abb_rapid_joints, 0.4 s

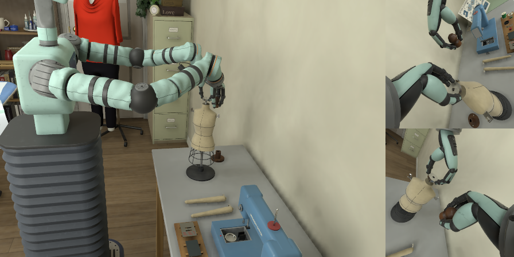R joints 75 45 -50 69 107 -80 13, 612 -155 406, 0 -1 -100, 71 70 0, 14, tips 13 24 104, 18 53 105, 3 49 105. L joints 79 17 -43 56 86 -83 24, 608 -29 388, 0 1 -100, -70 71 0, 27, tips 13 -16 104, 18 -56 105, 4 -57 105. Torso joints 403. Base. Camera 236 -1281 860, 22 87 -43, 97 -22 6
T_ROB_R: MoveAbsJ [74.8,45.1,-49.9,68.9,106.8,-79.8,12.8], vmax, fine, tool0;
T_ROB_R: g_MoveTo 14.1;
T_ROB_R: Set_thumb [13.0,24.4,104.2];
T_ROB_R: Set_index [18.4,53.0,104.9];
T_ROB_R: Set_middle [3.3,49.1,105.0];
T_ROB_L: MoveAbsJ [78.8,17.1,-42.8,56.1,86.2,-83.2,24.0], vmax, fine, tool0;
T_ROB_L: g_MoveTo 27.5;
T_ROB_L: Set_thumb [12.7,-16.4,104.4];
T_ROB_L: Set_index [18.2,-56.1,105.3];
T_ROB_L: Set_middle [3.7,-56.8,105.5];
Set_torso [403.4];
Set_base [0.0,0.0,0.0];

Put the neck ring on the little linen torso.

T_ROB_R: g_MoveTo 0.4;
T_ROB_R: Set_thumb [14.5,35.3,101.2];
T_ROB_R: Set_index [17.6,44.8,102.3];
T_ROB_R: Set_middle [3.7,46.6,103.8];
T_ROB_L: MoveAbsJ [78.1,17.0,-43.0,56.0,85.6,-82.4,23.5], vmax, fine, tool0;
T_ROB_L: g_MoveTo 12.2;
T_ROB_L: Set_thumb [12.8,-25.7,102.6];
T_ROB_L: Set_index [17.8,-50.9,104.1];
T_ROB_L: Set_middle [3.7,-51.9,103.6];
